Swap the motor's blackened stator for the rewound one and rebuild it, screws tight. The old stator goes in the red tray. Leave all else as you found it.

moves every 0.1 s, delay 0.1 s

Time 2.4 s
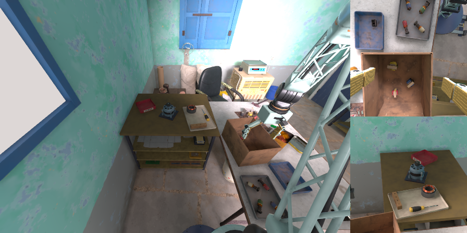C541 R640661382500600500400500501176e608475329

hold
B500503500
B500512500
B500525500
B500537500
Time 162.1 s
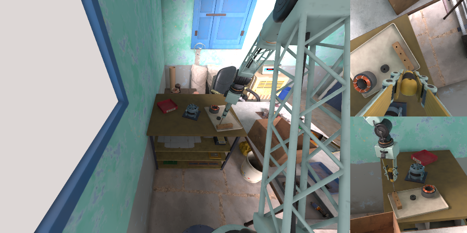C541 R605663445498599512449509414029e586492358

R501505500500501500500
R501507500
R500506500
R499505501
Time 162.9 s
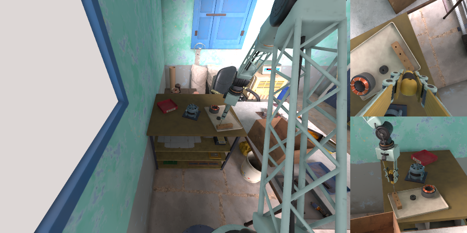C541 R605667446498599511449509415029e586495360

hold
hold
hold
hold
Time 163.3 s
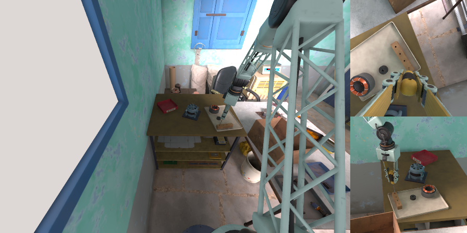C541 R605668446498599511449508415029e586496361

hold
hold
hold
R500499501
hold
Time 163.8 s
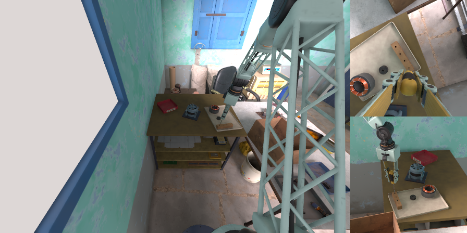C541 R605668446498599510448508415029e586496361

hold
hold
R500502504498500500500
R499504507496500499500
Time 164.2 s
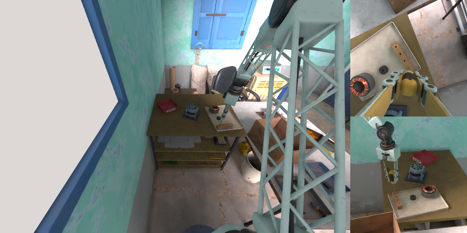C541 R605667447498599510448508415029e586496361

R499506505
R500505501
R500503500501500500500
R500505503498500500500
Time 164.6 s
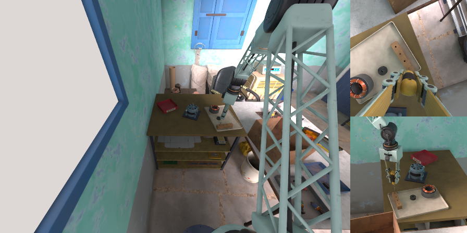C541 R605669448499600507449505414029e585499365

R500507505496500499500
R499506504497500499500
R499506502
R500504501499500499500
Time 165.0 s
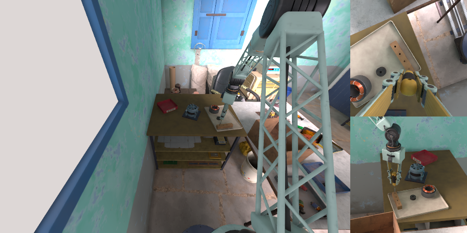C541 R604672450499600501448501414029e585503367

R500501501
hold
hold
R500500500
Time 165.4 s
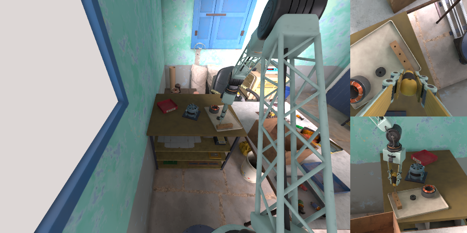C541 R604673450500600500448500414029e585504369

R500500500500500500538
hold
hold
hold
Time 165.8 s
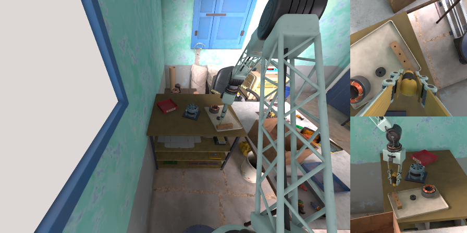C541 R604673450499600500448500414035e585505369

hold
hold
hold
hold
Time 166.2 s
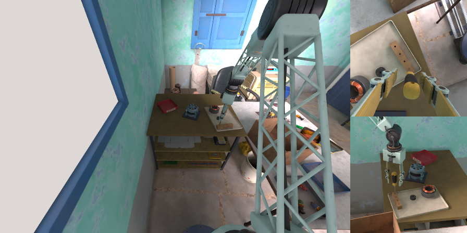C541 R604673450500600500448500414068e585504369

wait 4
R500500499
hold
hold
hold
R500492500
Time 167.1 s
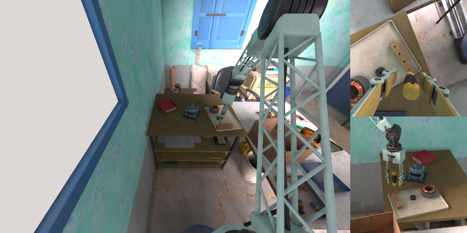C541 R604673450500600500448500414068e585504368

R500482500
R500467500
R500457501500500500540
R498452502499502500540
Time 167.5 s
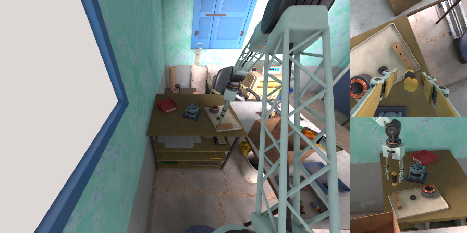C541 R604663450500600501448501414068e584500365

R494455505499505500540
R485473513499513500540
R477490519499522500540
R473501524499526500527
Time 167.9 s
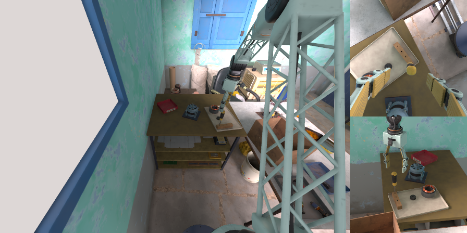C541 R600647454500600501437501422114e581492360

R472504524500526500500
R472504525500526500500
R472504524500526501500
R472504524501526501500
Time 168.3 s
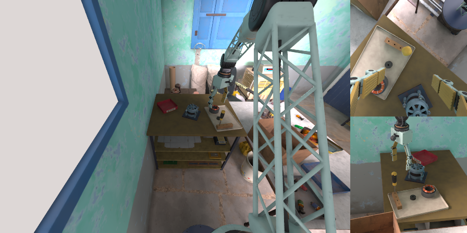C541 R588648464500600499412500453133e574498366

R472503524502526500500
R472503524501526500500
R472504524501526500500
R472505525501525500500
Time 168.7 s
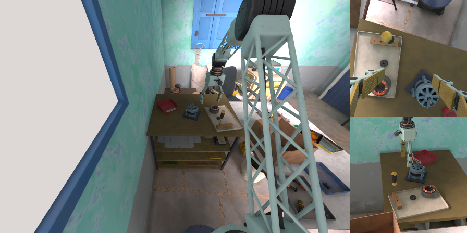C541 R576649474501600499400500491133e567505372

R471507525501525501500
R469511527501524501500
R468518528501521500500
R467525528502516500500
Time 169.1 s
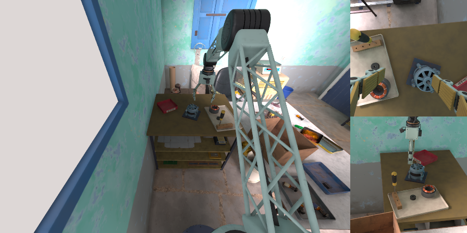C541 R563653485500600499404501527133e560515379

R469532527502510500500
R472535524502505501500
R475537522
R482529516
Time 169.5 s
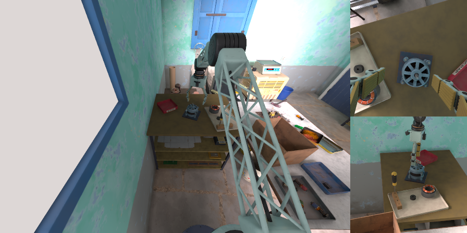C541 R551666496501600498409501541133e553531388

R489518510
R496507505
R499502501
hold
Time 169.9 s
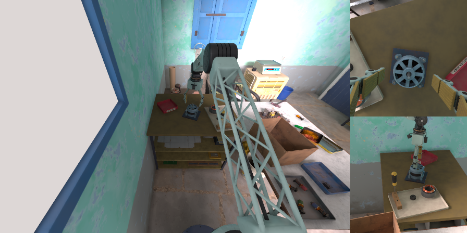C541 R546673500500600499409501541133e550540393

hold
R500507501
R500514501
R500521500
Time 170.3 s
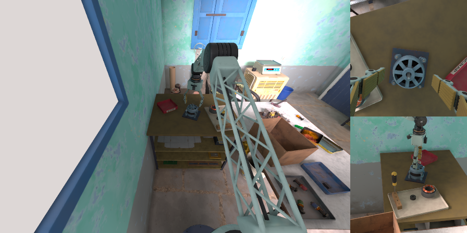C541 R546675500500600500409500540133e550540393

R501522499
R500520500
R500516501
R500508500
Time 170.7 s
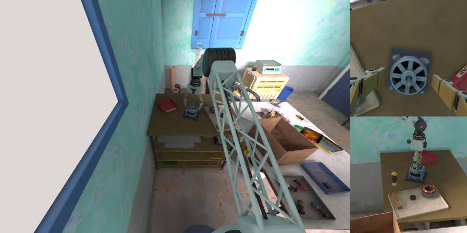C541 R546684500500600500409500540133e550545394

hold
hold
R500500500500499500460
R500501500500499500460
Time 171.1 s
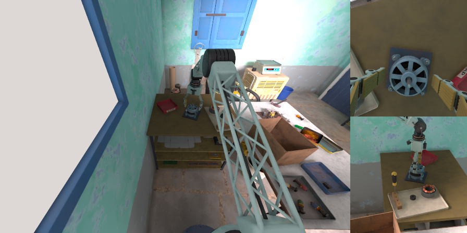C541 R546685500500600500408500540133e550546395

R500500500500500500460
hold
R500500500500500500460
R500500500500500500460
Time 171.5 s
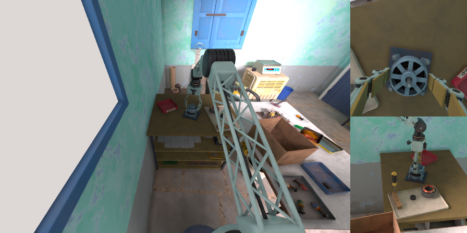C541 R546685500500600500408500540106e550546395

R500500500500500500490
R500500500500500500490
R500500500500500500490
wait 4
R500499500
R500497500
R500495500
R500494500
hold
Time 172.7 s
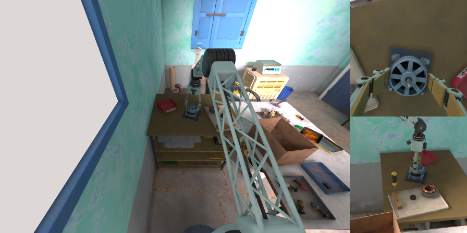C541 R546685500500600500408500540105e550546395

R500497500
hold
hold
hold
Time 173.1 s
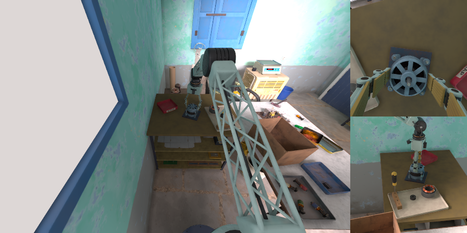C541 R546683500500600500408500540105e550545395

R500493500
R500485500
R500477500
R500471500
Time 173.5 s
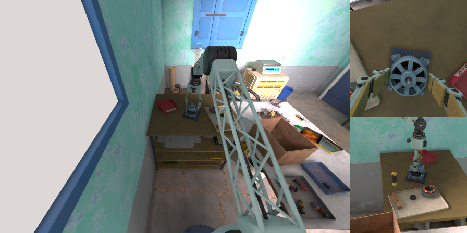C541 R546679500500600501408500540105e550543394

R500461500
R499454498
R491456491
R482466482
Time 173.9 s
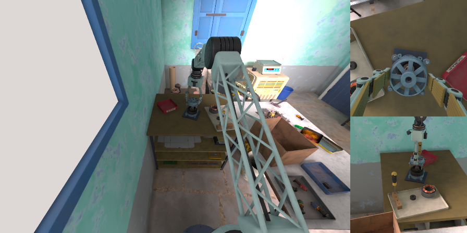C541 R546663499500600501408499540105e550535390

R472484473
R465498466
R462505463
R463504462
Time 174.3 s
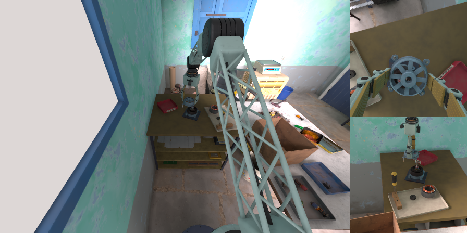C541 R533658487500600502408499540105e544520382

R464505463
R464510465
R468520468
R474531474
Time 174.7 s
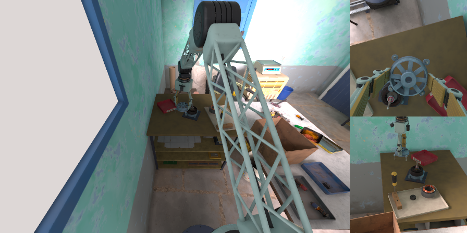C541 R518661472500600502408500540105e534510375

R484543484
R492548493
R498547498
R500542500
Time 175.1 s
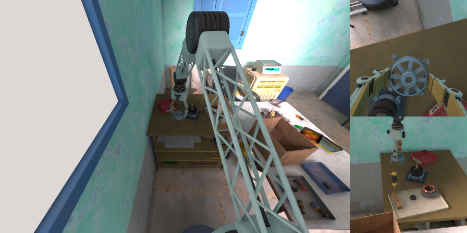C541 R511680466500600500408501540105e528516377

R500530500
R500519500
R500514499
R500514500
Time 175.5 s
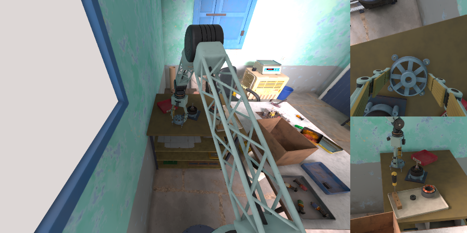C541 R512692466500600500408500540105e528525383

R500517500
R500519500
R500516500
R500510500501500500528
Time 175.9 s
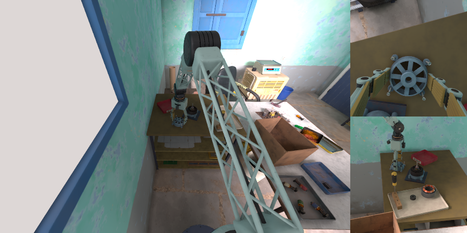C541 R512700465500600500408500540105e527529385

R500503500
hold
hold
hold
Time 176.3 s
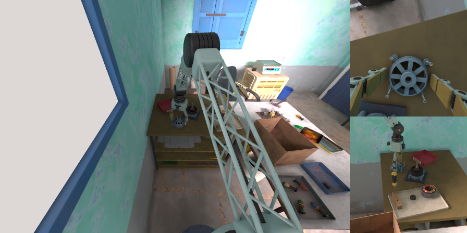C541 R511702466500600501408500540131e527531386

hold
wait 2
R501492500
R501482500
R500466500
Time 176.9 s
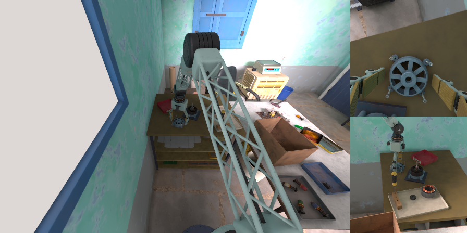C541 R512701465500600501408500540134e527530385

R500455500
R500448500
R502447502499499500500
R509452509501495500500
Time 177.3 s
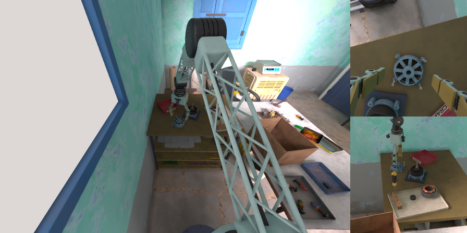C541 R512683466500600502408499540134e528518379

R518458517503491499500
R526473524505487499500
R530486530506484499500
R532496532507482499500
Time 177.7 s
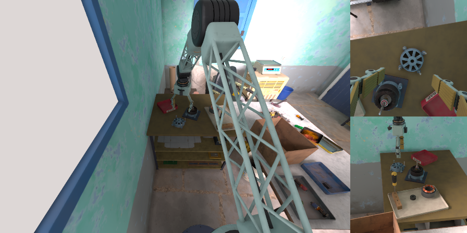C541 R518665472500600506404498528133e534509374

R532498531508483499500
R532498531508483499500
R532499531508483499500
R533501532509483499500
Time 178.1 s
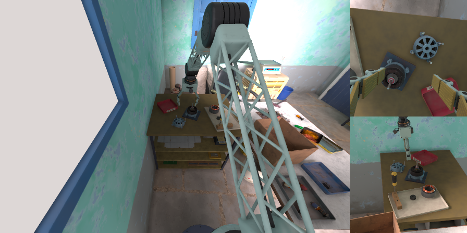C541 R532663485498599515400498502133e542511377

R531504530509484500500
R524518524508488500500
R516534516506492500500
R507534508504496499500
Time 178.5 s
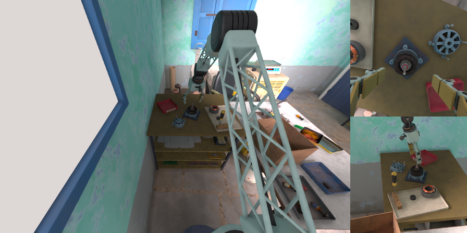C541 R544666498493597524402499479134e552517381

R502524502
R499511500
hold
hold
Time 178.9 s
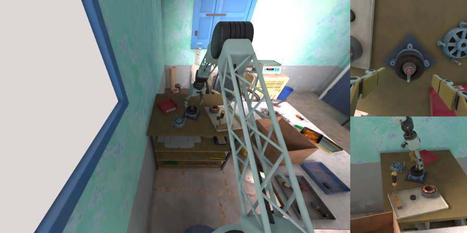C541 R546677500493596527403500475134e553523384

hold
R500506500
R500512499
R499519500
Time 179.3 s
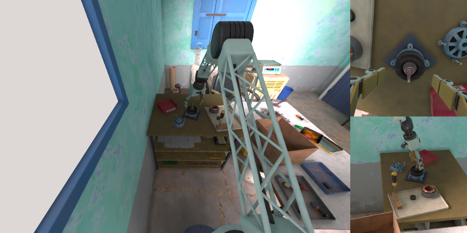C541 R546677500493596527403500475133e553523384

R499522500
R500523500
R500523500
R500519500
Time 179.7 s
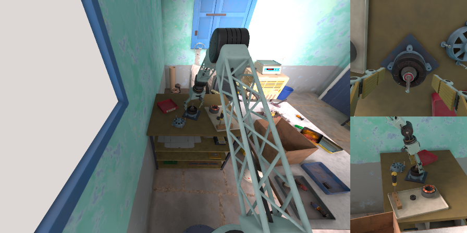C541 R546686499493596527403500475134e553528387

R500514500
hold
R500502500
hold
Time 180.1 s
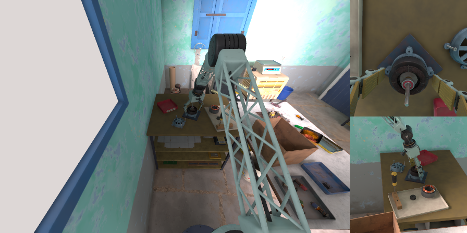C541 R546692499493596527403500475134e553532389

R500500500500500500460
R500500500500500500460
R500500499500500500460
R500500500500500500460
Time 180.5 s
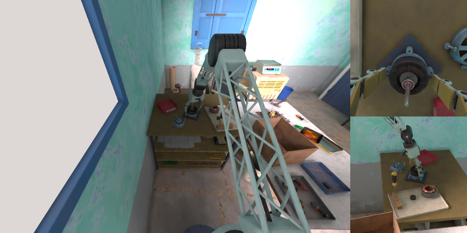C541 R546692500493596527403500475123e553532389

R500500500500500500460
R500500500500500500490
R500500500500500500490
R500500500500500500490
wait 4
